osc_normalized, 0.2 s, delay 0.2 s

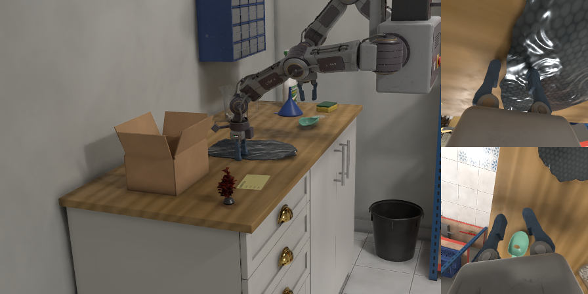R 381 -164 154, -17 30 -94, 87 49 0, 27. L 521 178 16, 0 -5 -100, 4 -100 5, 45. Base. Camera -221 1909 592, 41 -87 -28, -91 -42 -5

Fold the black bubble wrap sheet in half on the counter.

[0.000, 0.000, 0.000, 0.000, 0.000, 0.000, 0.24, 0.000, 0.000, 0.000, 0.000, 0.000, 0.000, 0.08, 0.000, 0.000, 0.000]
